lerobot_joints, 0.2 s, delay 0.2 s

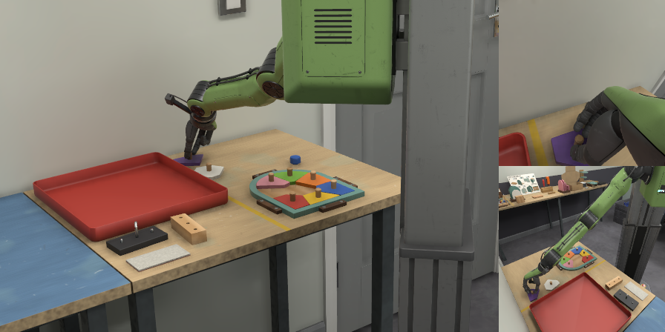R joints 26 39 38 -43 88, 511 -650 32, 36 -4 -93, -3 -100 3, 19, tips 15 29 124, 24 64 125, 6 64 125, -10 40 66. Torso joints 787. Base. Camera -103 1301 727, 21 -91 -34, -98 -21 -4
{"j1.pos": 25.9, "j2.pos": 39.3, "j3.pos": 38.3, "j4.pos": -42.5, "j5.pos": 87.9, "grip.pos": 20, "thumb_x.pos": 14.8, "thumb_y.pos": 29.5, "thumb_z.pos": 124.3, "index_x.pos": 24.2, "index_y.pos": 63.6, "index_z.pos": 125.4, "middle_x.pos": 6.3, "middle_y.pos": 63.5, "middle_z.pos": 125.4, "ring_x.pos": -9.7, "ring_y.pos": 40.0, "ring_z.pos": 65.5, "t1.pos": 786.9, "forward.pos": 0.0, "left.pos": 0.0, "turn_left.pos": 0.0}

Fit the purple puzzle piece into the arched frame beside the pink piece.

{"j1.pos": 27.0, "j2.pos": 39.0, "j3.pos": 36.0, "j4.pos": -41.3, "j5.pos": 87.2, "grip.pos": 5, "thumb_x.pos": 14.9, "thumb_y.pos": 36.6, "thumb_z.pos": 124.3, "index_x.pos": 23.6, "index_y.pos": 55.4, "index_z.pos": 125.5, "middle_x.pos": 6.3, "middle_y.pos": 55.3, "middle_z.pos": 125.4, "ring_x.pos": -9.8, "ring_y.pos": 40.2, "ring_z.pos": 64.9, "t1.pos": 786.9, "forward.pos": 0.0, "left.pos": 0.0, "turn_left.pos": 0.0}
